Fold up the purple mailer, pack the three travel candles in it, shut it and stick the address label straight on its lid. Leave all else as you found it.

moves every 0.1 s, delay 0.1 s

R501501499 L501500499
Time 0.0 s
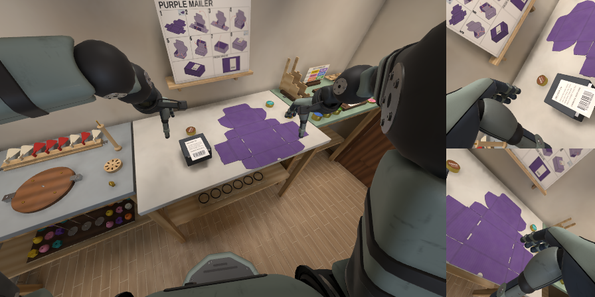C549 R559577345500600500488500599081t513490603i518589604m503590605r489590602e536506262 L458574341500600500514500401081t513510603i518411604m503411605r489410602e425513260

R501499499 L501498499
R501494499e497497506 L502494499e497498505
R502487498e497489506 L502487498e497490505
R502481498e497483506 L502480498e497484505
R502477498e497481505 L502476498e497482504
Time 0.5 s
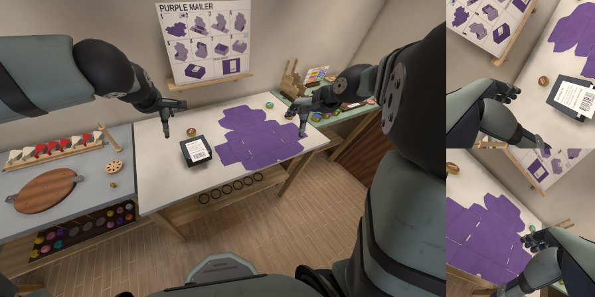C549 R559576345500600500488500599081t513490603i518589604m503590605r489590602e536506262 L458574341500600500514500401081t513510603i518411604m503411605r489410602e425512260

R502473499e497480504 L501473499e498481504
R502475499e497480505 L502475499e498481505
R502477499e497480505 L502476499e497482505
R501480499e496481506 L502480498e497483506
R501480498e496482506 L501480498e496483506
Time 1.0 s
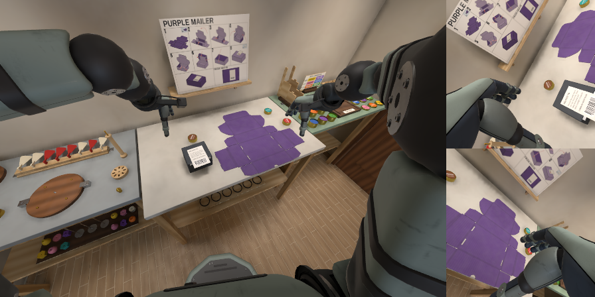C549 R559575345500600500488500599081t513490603i518589604m503590605r489590602e536506262 L458573341500600500514500401081t513510603i518411604m503411605r489410602e426512259

R502480498e496482506 L501480499e496483506
R502479498e497481506 L502479499e497483506
R502478499e497481506 L502478498e497482506
R502478499e496481506 L502477498e497482505
R502479499e496482507 L502478498e497483505
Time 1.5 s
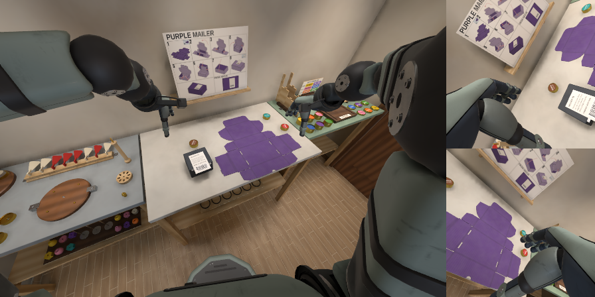C549 R559575345500600500488500599081t513490603i518589604m503590605r489590602e537507261 L458573341500600500514500401081t513510603i518411604m503411605r489410602e426513259

R502480498e496482507 L502479499e497483506
R502480498e496482507 L502480499e497483506
R502483498e496482508 L502483499e496484507
R502489499e496485509 L502488498e495488508
R502495499e496494508 L502494498
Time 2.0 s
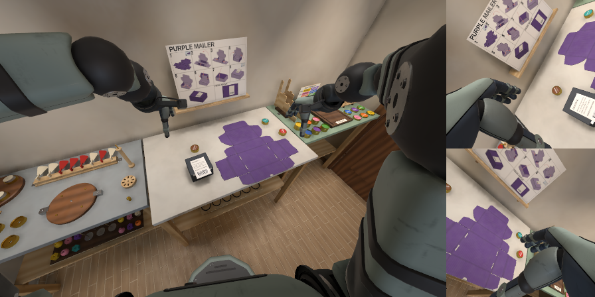C549 R559576345500600500488500599081t513490603i518589604m503590605r489590602e537507262 L458574341500600500514500401081t513510603i518411604m503411605r489410602e426513259

hold
hold
B500499501
B502493503
B505485507
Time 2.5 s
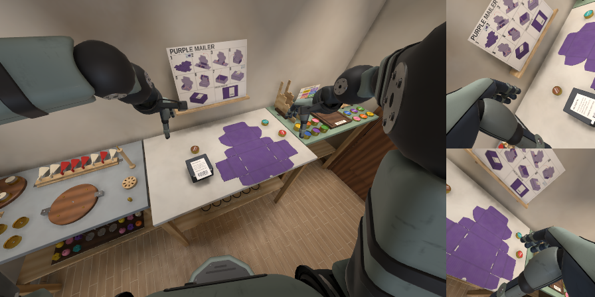C549 R559577345500600500488500599081t513490603i518589604m503590605r489590602e537506262 L458574341500600500514500401081t513510603i518411604m503411605r489410602e426513260

L504500500 B508476511
R506503501 B510468515
B513460518
B516453522
B518448525
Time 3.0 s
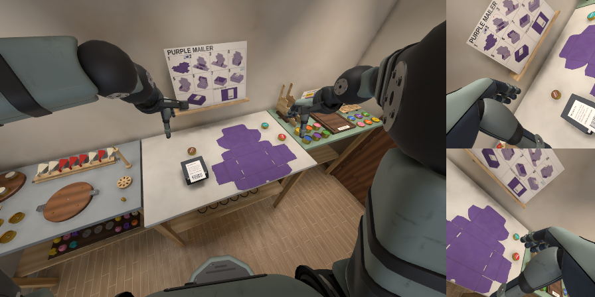C548 R559577346499600500488500599081t513490603i518589604m503590605r489590602e536506264 L458574342500600500513500401081t513510603i518411604m503411605r489410602e425513261

B519443527
B520438529
B522434531
B524432533
B525431533
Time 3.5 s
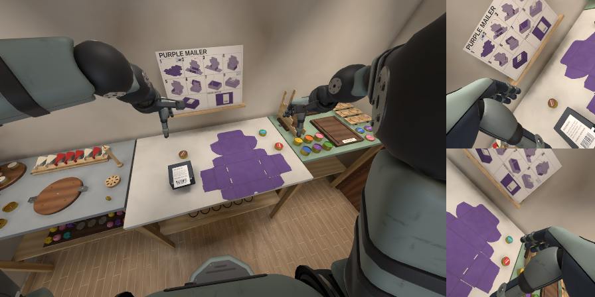C548 R557577347499600500488500599081t513490603i518589604m503590605r489590602e532507266 L456574344500600500513500401081t513510603i518411604m503411605r489410602e422514264

B525431533
B525432533
B524434532
B522437530
B520440528
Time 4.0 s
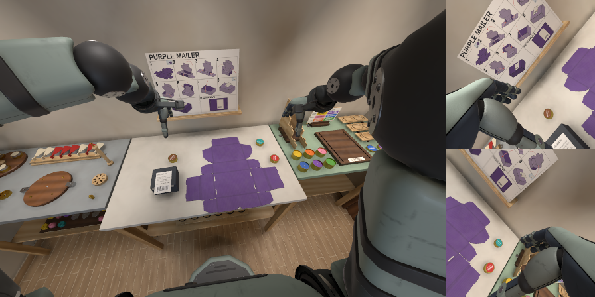C548 R557577347500600499488501599081t513490603i518589604m503590605r489590602e532507265 L455575343500600500514500401081t513510603i518411604m503411605r489410602e421514263

B518445526
B516451524
B514459520
B512466516
B509473513
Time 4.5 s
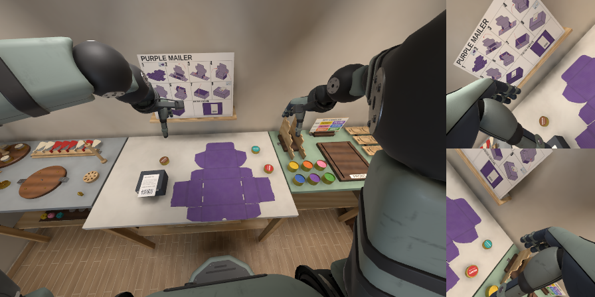C548 R556577347499600499488501599081t513490603i518589604m503590605r489590602e530507264 L455575343500600500514500401081t513510603i518411604m503411605r489410602e419514262

B506481509
B503490505
hold
hold
hold
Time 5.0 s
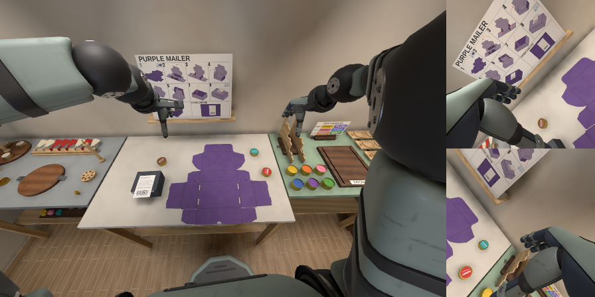C548 R556577347499600499488500599081t513490603i518589604m503590605r489590602e532507265 L455574343500600500514500401081t513510603i518411604m503411605r489410602e421514263

hold
hold
hold
hold
hold
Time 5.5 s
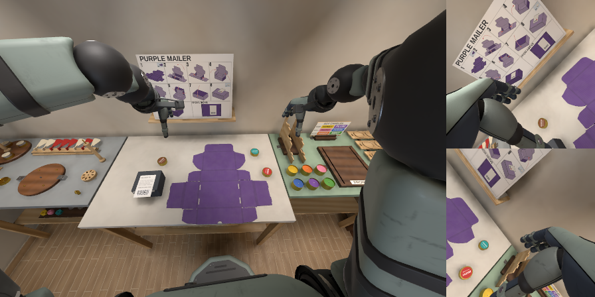C548 R557577347500600499488501599081t513490603i518589604m503590605r489590602e532507265 L455575343500600500513500401081t513510603i518411604m503411605r489410602e421514263

hold
hold
hold
Li499500500m500506500r500501500
Li498500500m500528495r500517501
Li496500500m501547477r501544490
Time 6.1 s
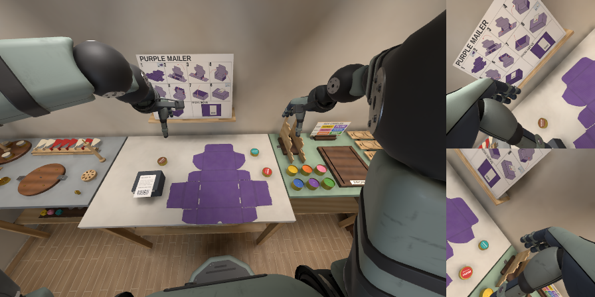C548 R557577347500600500488500599081t513490603i518589604m503590605r489590602e532507265 L455575343500600500514500401081t513510603i518411604m503412605r489410602e422514263

Li496500500m502542464r502553464
Lm503523467r502536457
Lr501512466
hold
Lm500501495r500499494
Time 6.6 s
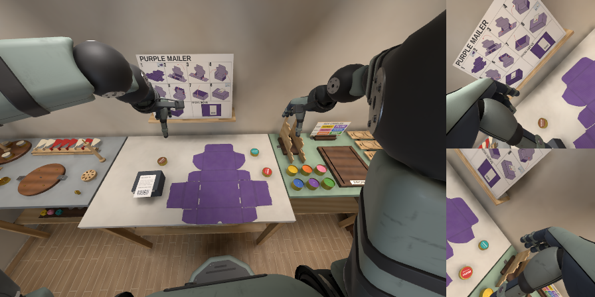C548 R557577347500600499488500599081t513490603i518589604m503590605r489590602e532507265 L455575343500600500514500401060t513511603i513412604m505463567r491467561e422514263

hold
L501501499500501500500
L503506500500502501500
L505512502500504501500
L508519504500507501500e497510514
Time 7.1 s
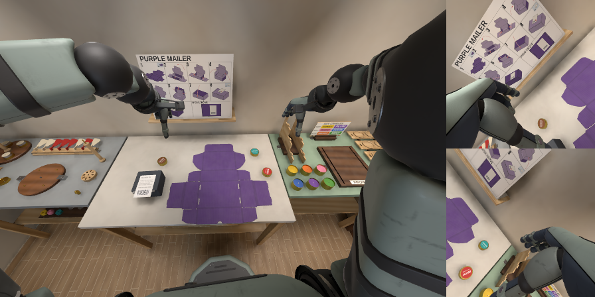C548 R557577347500600500488500599081t513490603i518589604m503590605r489590602e532507265 L456576344500600500512500401060t513511603i513412604m505464562r491466555e422514264

L510526506500509501500e494515518
L513532506501511502500e494519522
L517537505501513502500e494521523
L520542503502514501500e494525525
L523546500502515500500e492530526
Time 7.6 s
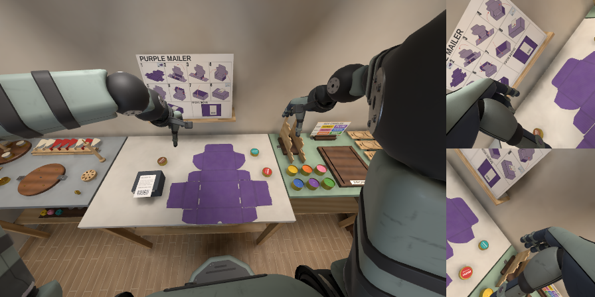C548 R557577347500600499488500599081t513490603i518589604m503590605r489590602e533507265 L462590347497600501495501400060t513511603i513412604m505464562r491466555e419521273

L525549498503516499500e492535526
L528551494504516498500e492539526
L529550490504514496500e491543524
L530549486505513495500e491547522
L529547483505511495500e491551519
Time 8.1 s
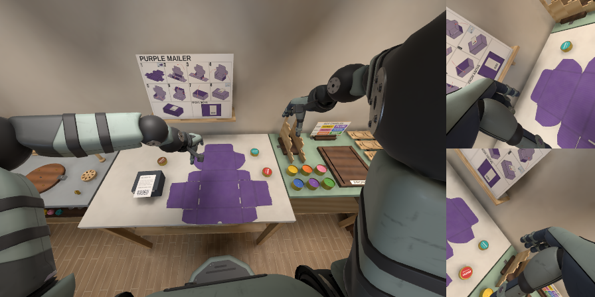C548 R557577347500600500488500599081t513490603i518589604m503590605r489590602e532507265 L475616346499600507469506405060t513511603i513412604m505464562r491466555e415539285

L528544479506509494500e491553515
L526540476506506494500e492555511
L523537474506503494500e493556506
L519533473505501494500e492555502
L514529472504498495500e493553497
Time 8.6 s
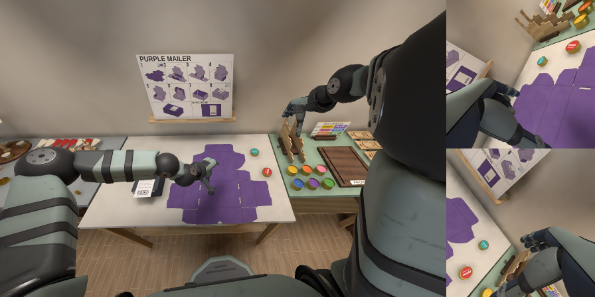C548 R557577347500600500488500599081t513490603i518589604m503590605r489590602e532507265 L490639336510598516457519412060t513511603i513412604m505464562r491466555e411566292

L510525472503496496500e493551493
L506523472502494498500e495550490
L502521472501493499500e496545487
L498519473500493500500e495540484
L496517474499492501500e497536484
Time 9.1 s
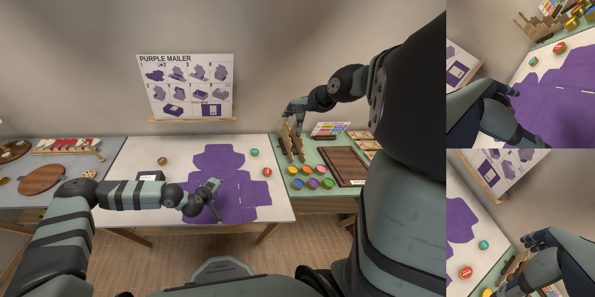C548 R557577347500600499488500599081t513490603i518589604m503590605r489590602e532507265 L494652322514597521464525410060t513511603i513412604m505464562r491466555e409592289

L494515476498492502500e499532484
L493513477498493503500e499527484
L492510480498493503500e498522485
L493509482497494503500e499518487
L494507486498496502500e501513489
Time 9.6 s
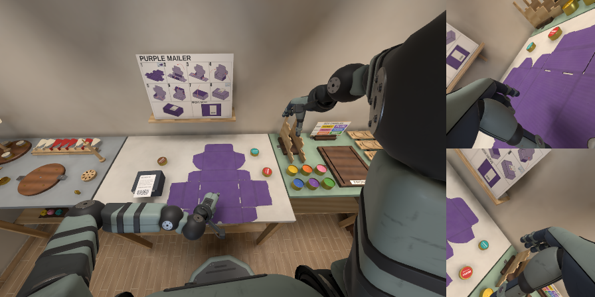C548 R557577347500600499488500599081t513490603i518589604m503590605r489590602e532507265 L491660310507598520476521405060t513511603i513412604m505464562r491466555e407608280

L496505490498497502500e500510492
L498502494e499507494
L499501496
hold
hold
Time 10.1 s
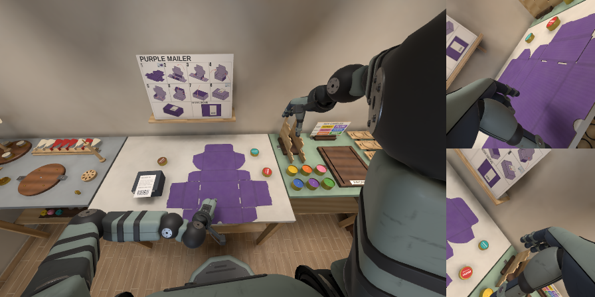C548 R557577347500600500488500599081t513490603i518589604m503590605r489590602e532507266 L489662306504598517480517404060t513511603i513412604m505464562r491466555e407612277

hold
hold
hold
L500499498
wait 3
R489518498500492500500 L501505496t500498501i500503501
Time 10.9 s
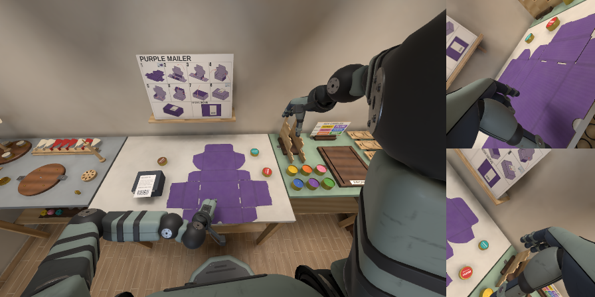C548 R557577347500600500488500599081t513490603i518589604m503590605r489590602e532507266 L489662305504598517480517404060t513511603i513412604m505464562r491466555e407612277

R478537496499484499500 L501511492t500494501i500506501
R473548496499480499500 L501513492t500492500i500509496
R474548497499480499500e509508523 L500512493500499501500t500490496i500510492
R474547496499480500500e512509525 L500511494t500491494i500508489
R473546494500480500500e513511527 L500510495i500506489
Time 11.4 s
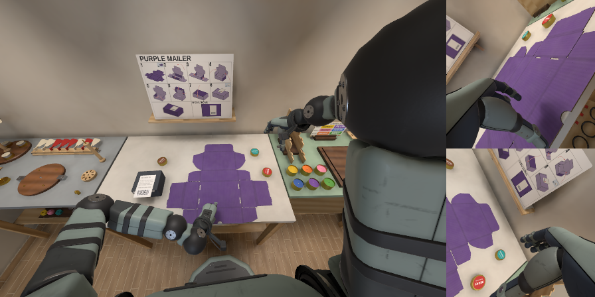C548 R545597346501600498460502592081t513490603i518589604m503590605r489590602e533509273 L489667302503598517480517404043t512501603i513426600m505464562r491466555e412605285

R472546494500480500500e512514529 L500509496t501500495i500503494
R473546495500480499500e508519531 L500508497t501502491i500503496
R473546496499480499500e502525533 L500507498t499499489
R472546496499480499500e497530533 L500507499t499498493i500501499
R472546496500480500500e495533532 L500506499t500496494
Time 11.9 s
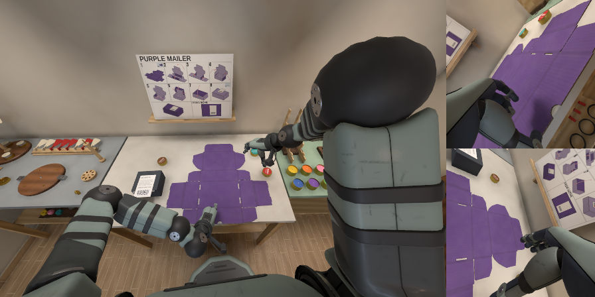C548 R530624344504600498428504569081t513490603i518589604m503590605r489590602e537521291 L489672301503598517481518403033t513493594i513432591m505464562r491466555e418600291

R473546495500480500500 L500505499t500499500i500501500
R473546495499480499500 L500504499t500499499i500499500
R473546496499480499500 L500504499t500499498
R472546495500480499500 L500505498t500498498i500499500
R473546495500480500500e497541520 L500505499t500499499
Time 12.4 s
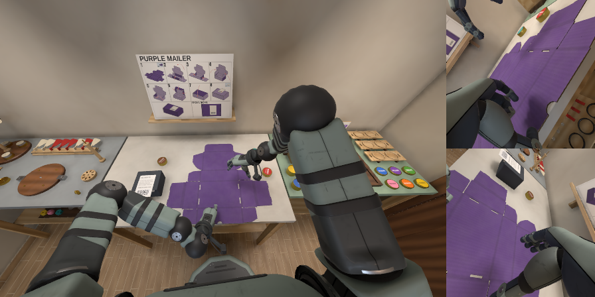C548 R517646342505600498409506542081t513490603i518589604m503590605r489590602e534536302 L489674301503598517480518404031t513491591i513431591m505464562r491466555e420599292

R475544496500482500500e501541518 L500505499
R478542497500484500500e500541515 L500505500
R484536497500488499500 L500505499
R490530497500493499500 L500504499
R496524498500497500500 L500504499
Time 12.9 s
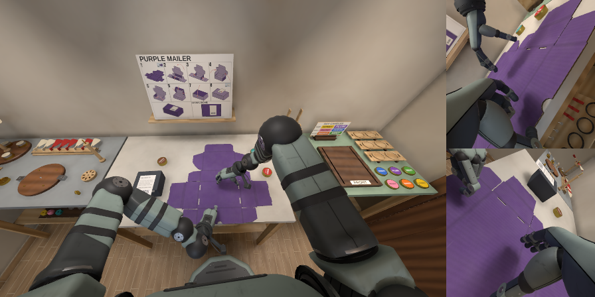C548 R506669340507600499401507514081t513490603i518589604m503590605r489590602e532559311 L489678301503598517480517403030t513490591i513431591m505464562r491466555e425597295

R499520499 L500504500
R501518499 L500505499
R501517499 L501505499
R500510499
hold
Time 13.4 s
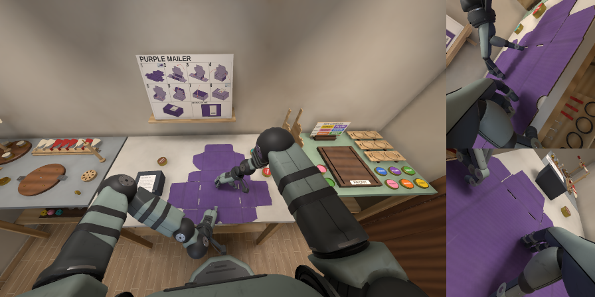C548 R505676341505600500401505513081t513490603i518589604m504589604r489590602e532566313 L489680302503598518481518404030t513490591i513431591m505464562r491466555e427596296

hold
hold
Rm499502502
hold
Rm499503502 L499500500
hold
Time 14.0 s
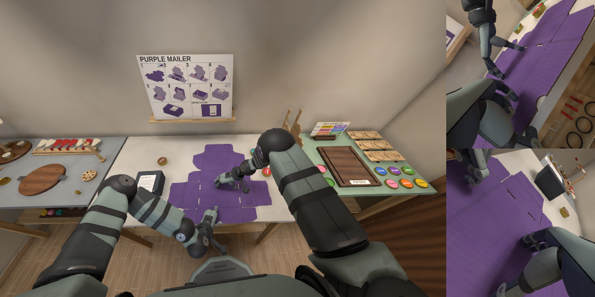C548 R505677341504600500401504513081t513490603i518589604m504588605r489590602e533567313 L489680302503598517481518404030t513490591i513431591m505464562r491466555e428596297

Rm499504501
Rm498504501
hold
R501507498
R501508498m498505501 L500501501
R502509498 L500502503
R502510498 L500503504
R502511497m498505500 L499502504
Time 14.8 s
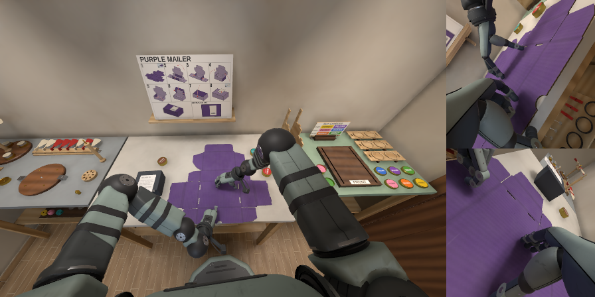C548 R505677342503600500401503513081t513490603i518589604m504589605r489590602e534568314 L489681303503598517481518404030t513490591i513431591m505464562r491466555e428596297

R502511496 L499501505
R502511495 L499501507
R502510494 L499500508
R502510494 L499499508
Rm500502502 L498496507
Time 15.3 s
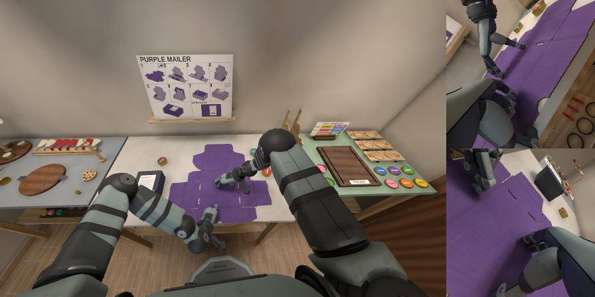C548 R506677341502600501401502514081t513490603i518589604m502591604r489590602e534568314 L489681305503598517480517404031t514491591i513431591m505464562r491466555e428595298

L499493506
L499489506t498497499
Rm502498503 L499486506t498496499
Rm503493503 L499483507
Rm504491504 L500481510t498495498
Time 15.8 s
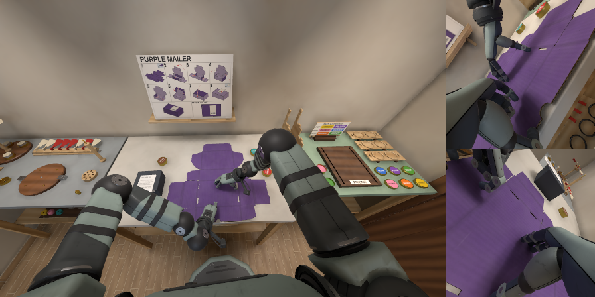C548 R506677341502600501401502514081t513490603i518590604m499598604r489590602e534568314 L489678307503599517480517403032t514492592i513431591m505464562r491466555e423596295

Rm506489504 L499479514
Rm507487504 L498480517
Rm507486503 L498487514
Ri500499500m508484503 Lt497494497
Rm507483503
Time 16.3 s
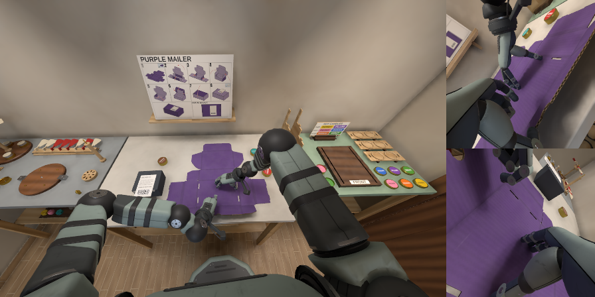C548 R506677341502600502401502515081t513490603i518589604m499597604r489590602e534568314 L489669311503599517480517403031t514491591i513431591m505464562r491466555e413603288

Rm507482504
R504509494m507482503
Rm507482503 Lt496496498
Rm507481503
Ri500501500m506481504 Lt496497498
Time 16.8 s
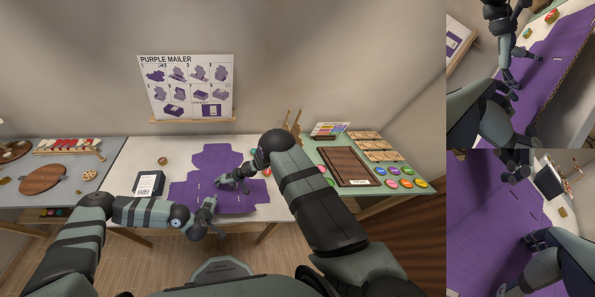C548 R506677341502600502401502515081t513490603i518589604m503594604r489590602e534568314 L489669311503599516480517403029t514489590i513431591m505464562r491466555e413604288

Rm504482504
hold
Rm503482503 Lt497498499
L499499507
R505511494 L496495509501499500500t497499499
R505512494 L494493513
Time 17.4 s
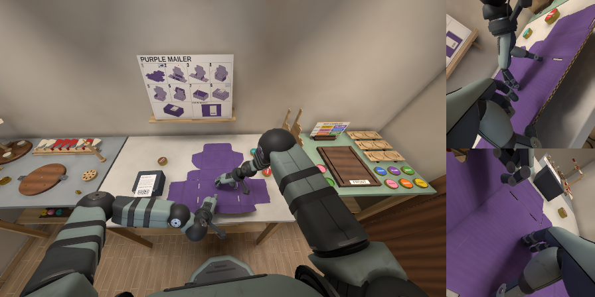C548 R505677341502600502401502515081t513490603i518590604m504591605r489590602e534568314 L489669311504599516480517403029t513489590i513431591m505464562r491466555e413604287

R505513494 L494494515e493503493
Rm502482503 L495496517501499501500t495498499e496502496
R505514494 L496500518
L496502518
Rm503481503 L496505514t494498499
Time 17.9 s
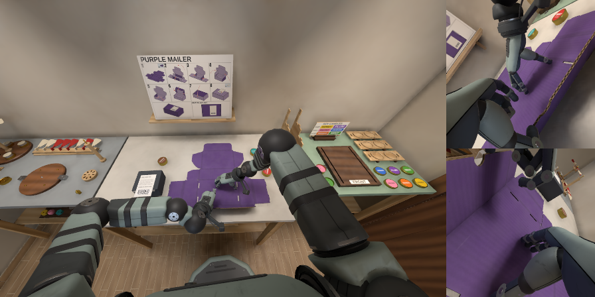C548 R505677342501600502401501515081t513490603i518590604m503591605r489590602e534569315 L488665318504599517482517403030t515490591i513431591m505464562r491466555e410607286

hold
R506514495 Lt497499499
R507514493
hold
L499499506500502500500t502500500i500503500
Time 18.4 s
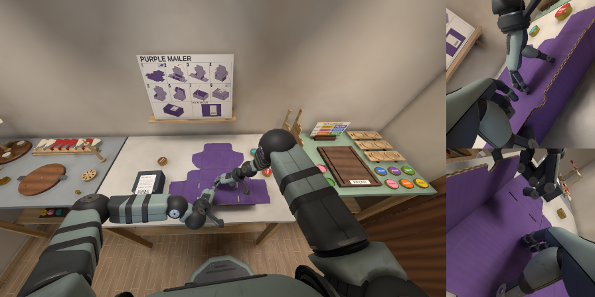C548 R505677341501600502401500514081t513490603i518590604m504589605r489590602e535568314 L487666319503598517482517403029t510489590i513431591m505464562r491466555e411604286

Rm502483504 L495501519500505500500t503501500i500505500
L490503529500506501500
L487505532i501505500
Rm502483503 L486509529i501505500
L486515525i500505500
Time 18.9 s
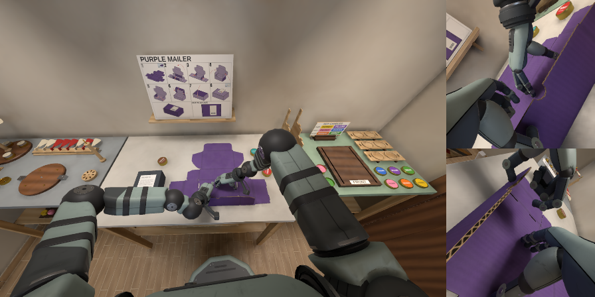C548 R505677341500600502401500514081t513489603i518590604m504590605r489590602e535568314 L483668329504599516476517404027t514490591i514437591m505464562r491466555e409595289

Rm501483503 L488517520i500505500e498503498
L492514511i500505500e498504498
L493511506501500500500i501505500
L494511504t496499500i500505500
L494509500i501505500
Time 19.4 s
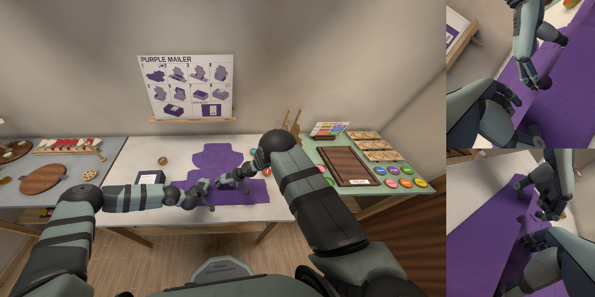C548 R505677342501600502401500514081t513489603i518590604m502590605r489590602e534569315 L480671336505599516476517405024t517491591i514444591m505464562r491466555e408595290

L494503495i501505500
Rm504483503 L495497487i501505500
Rm503483503 L497491479i500505500
L499489471i500505500
L500493467i500505500e490500493
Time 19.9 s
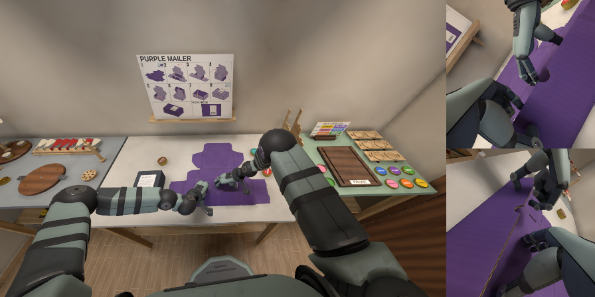C548 R505677341500600502401500514081t513489603i518590604m504589605r489590602e535568314 L479669327505598517476517405019t514490591i515452592m505464562r491466555e405593286

L504498469501500500500i500505500e499500499
Rm502485503 L505502475503498499500t500496499i500502498e513491512
Rm502485503 L505505481505495498500t500490499i501506496m500500498r500500498e532480527
L501507483506493498500t500498500i500501500m500499500r500501500e559472540
L495504490506494499500t501498500r500500501e565472535
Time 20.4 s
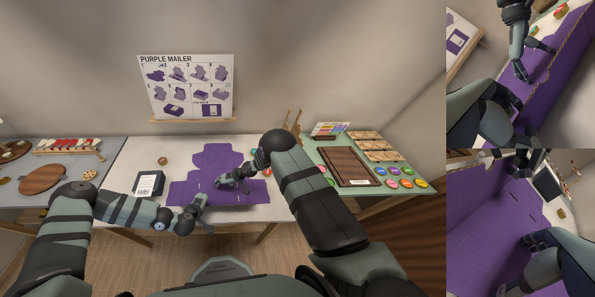C548 R505677341501600502401500514081t513489603i518590604m504589605r489590602e535568314 L480669314505597522480523405010t513484590i516459590m505464561r491466554e417587295

L493501498504496501500t501497500i499497502r500500501
R507512494m501486503
R506507494 Lt501495500
R505503494 Lt501495500
R505498495m502484503 Lt501495500
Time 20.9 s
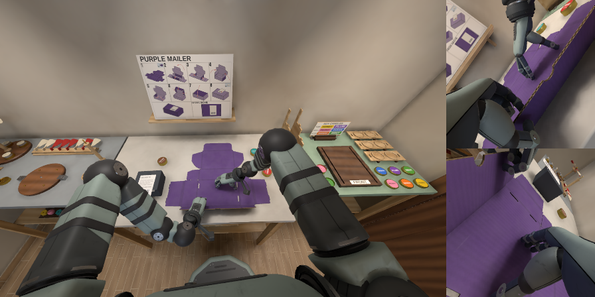C548 R506676340502600501401502514081t513489603i518590604m503590606r489590602e534567313 L478669313504596527484528405007t514480590i516456592m505463562r491466555e427583299

R509495497 L502500497500501500500t500495500
R516494501 L505500495500502500500t500495500
R520493505m500497500 L507500494500502500500t500495500
R521492507m499510498 L507500494500502500500t500494500
R520493508499499499500m499513497 L506500494500502500500t500494500
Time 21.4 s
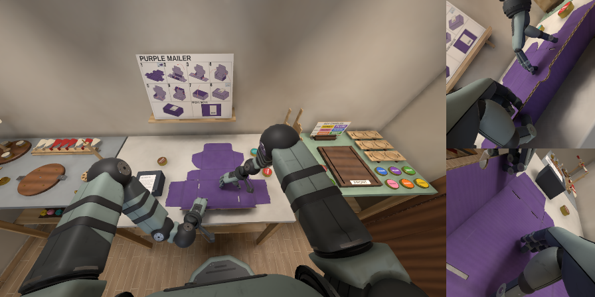C548 R511674340506600499401506514081t513489603i518590604m505575608r489590602e535564313 L480669311505596527483527405001t515473591i516456592m505463562r491466555e429582299

R520494509498499499500m499511497 L506500494500503500500t500499499
R519495510496499500500 L506500494t501495497i502507496m500500499r500500499
R520496512494498500500 L506500494500502500500t502490494i503512492m500500497r500500497
R519497513492497500500 L506500493500502500500t502486492i503514490
R518498514490497500500 L506500493500503500500m500500497
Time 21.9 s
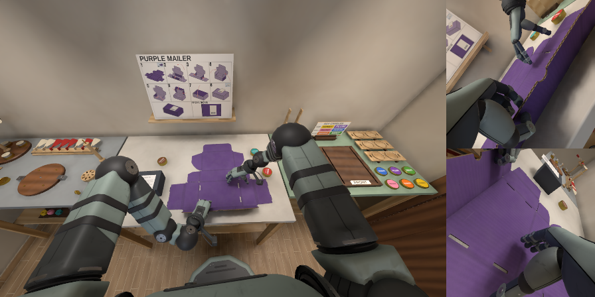C548 R522671346507599492401508510081t513490603i518590604m504589605r489590602e546567315 L483669309506596527479527406000t516470591i516456592m505463560r491466554e435581301

R516498515489496501500 L506501493500503500500t501486492i503514491m500500497r500500498
R515499515488496501500 L506501494500503500500r500500498
R515499512490497500500 L506501494m500500497r500500498
R511499506 L503501495500502500500
R504499501 Lm500500498r500499498
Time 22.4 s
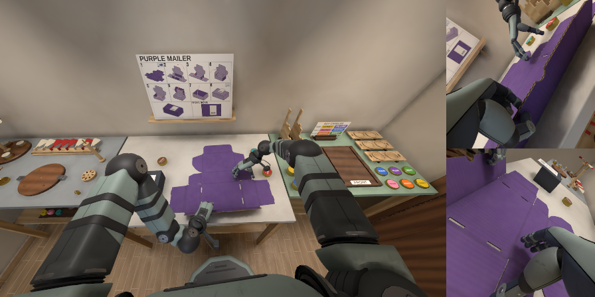C548 R530671353507596474400509503081t513490603i518590604m504589605r489590602e559583315 L486669307507596527475528407000t516470591i516457592m506463556r491466551e441579302

R499499498 Li503514490m500500498
L498501498
Lm500499498r500499498
hold
hold
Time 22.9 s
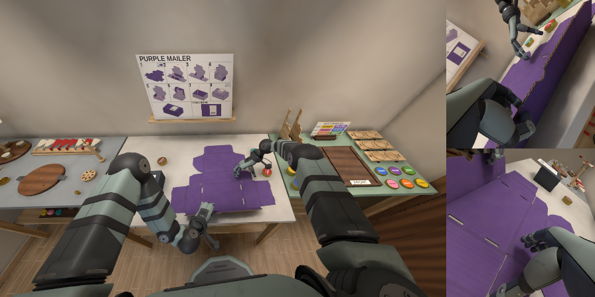C548 R530671354507596474400509503081t513490603i518590604m504589605r489590602e559583315 L486669307507596527474528407000t516470591i516457592m506462553r491465548e441579302

hold
R498499497
R498498496
hold
hold
hold
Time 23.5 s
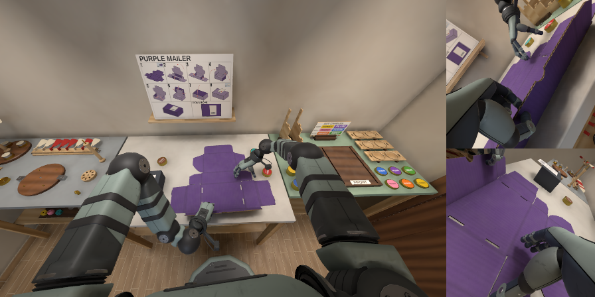C548 R530670353507596474400509503081t513490603i518590604m504589605r489590602e558582315 L486669307507596527474528407000t516470591i516457592m506462553r491464547e441579302

R493503501499497500500
R487506502499494500500
R490509501
R496510499
R499511498
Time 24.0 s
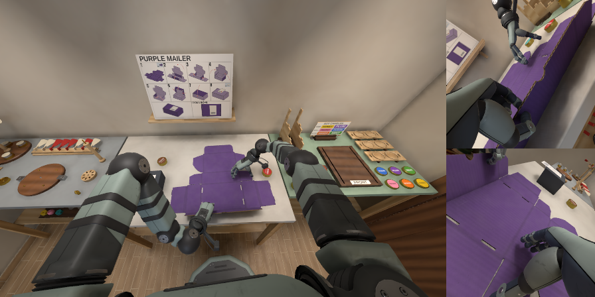C548 R526673354509596474400508497081t513490603i518590604m504589605r489590602e558590314 L486669307507596527474528407000t516470591i516457592m506462553r491464547e441579302

R500510498501500500500
R500507498
Rm498501501
hold
Rr498501500
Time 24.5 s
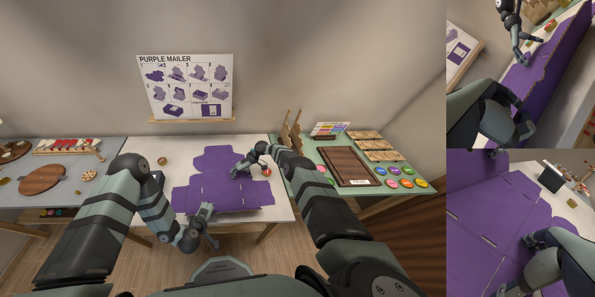C548 R526676355507597475400507497081t513489603i518590604m505589604r491590602e558595313 L486669307507596527475528407000t516470591i516457592m506462553r491464547e440580303

Rm497501501r497501500 L499500499499500500500
R500506497 L498497501497501500500t499486492i503514489
R500507497m496502501 L499492503494502499500e419527476
R499508497 L499488506494502499500e408540460
Rm495502501 L502487506495502499500e428546453
